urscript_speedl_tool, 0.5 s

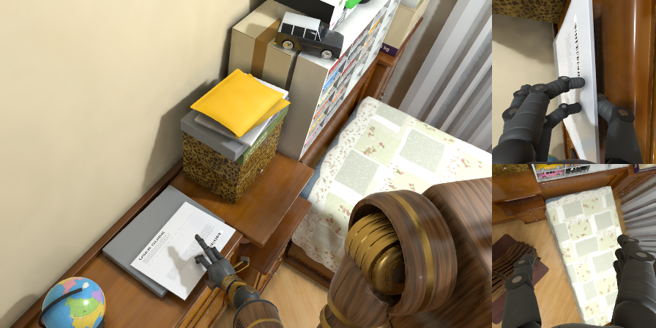R 819 672 798, -11 90 42, 70 -23 68, 126, tips 0 -75 145, 23 74 147, 0 74 147, -23 74 147. L -1 1232 608, -55 39 74, 24 92 -31, 81, tips 0 24 145, 23 6 137, 0 -74 146, -23 7 136. Camera 1291, 9 78 63, 99 -11 0

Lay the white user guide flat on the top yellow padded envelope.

speedl(in_tool([0.000, -0.001, -0.001, 0.00, 0.00, 0.00]), a=5) # right
rq_move(0) # right
set_thumb([0.000, 0.000, 0.000]) # right
set_index([0.000, 0.000, 0.000]) # right
set_middle([0.000, 0.000, 0.000]) # right
set_ring([0.000, 0.000, 0.000]) # right
speedl(in_tool([-0.001, -0.004, -0.001, 0.01, 0.00, -0.01]), a=5) # left
rq_move(122) # left
set_thumb([0.000, 0.000, 0.000]) # left
set_index([0.000, 0.000, 0.000]) # left
set_middle([0.000, 0.000, 0.000]) # left
set_ring([0.000, 0.000, 0.000]) # left
